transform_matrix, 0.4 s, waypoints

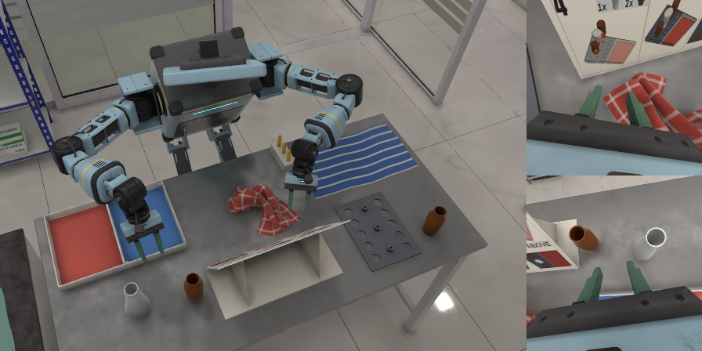R 639 -376 1028, 48 5 -88, 11 -99 1, 44. L 598 142 917, 50 -28 -82, -50 -87 0, 44. Base. Camera 1432 -422 2361, -55 28 -79, 41 91 4
right matrix: 0.871 0.112 0.479 0.639 0.102 -0.994 0.046 -0.376 0.481 0.008 -0.877 1.028; gripper: 0.044
left matrix: 0.710 -0.496 0.501 0.598 -0.406 -0.868 -0.285 0.142 0.576 -0.001 -0.818 0.917; gripper: 0.044
base: 0.000 0.000 0.000

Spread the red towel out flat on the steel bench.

right matrix: 0.755 0.537 0.376 0.581 0.483 -0.843 0.235 -0.280 0.443 0.004 -0.896 1.026
left matrix: 0.705 -0.499 0.504 0.597 -0.407 -0.867 -0.288 0.142 0.580 -0.002 -0.814 0.917
